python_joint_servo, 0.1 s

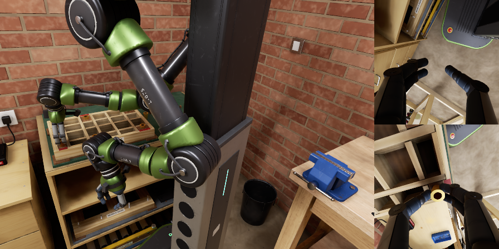R joints -54 31 71 -35 -94 -101, 466 214 943, -5 6 -100, -87 49 8, 15, tips 0 -16 144, 12 14 145, -12 17 146. L joints 9 -48 128 0 -108 0, 134 230 834, 20 3 -98, -97 -15 -21, 32, tips 0 25 145, 12 -24 146, -12 -24 146. Torso joints 703. Base. Camera -417 563 1513, 51 -70 -49, -78 -62 7
right.servo_j([-0.936, 0.533, 1.237, -0.617, -1.645, -1.764])
right.gripper.move(0.015)
right.move_thumb(0.000, -0.016, 0.144)
right.move_index(0.012, 0.014, 0.145)
right.move_middle(-0.012, 0.017, 0.146)
left.servo_j([0.150, -0.837, 2.230, 0.000, -1.884, -0.001])
left.gripper.move(0.032)
left.move_thumb(0.000, 0.025, 0.145)
left.move_index(0.012, -0.024, 0.146)
left.move_middle(-0.012, -0.024, 0.146)
torso.move(0.703)
base.move(0.000, 0.000, 0.000)

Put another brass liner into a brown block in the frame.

right.servo_j([-0.934, 0.526, 1.224, -0.616, -1.631, -1.756])
right.gripper.move(0.001)
right.move_thumb(0.000, 0.012, 0.129)
right.move_index(0.012, -0.009, 0.134)
right.move_middle(-0.012, -0.011, 0.132)
left.servo_j([0.149, -0.836, 2.230, 0.001, -1.885, 0.000])
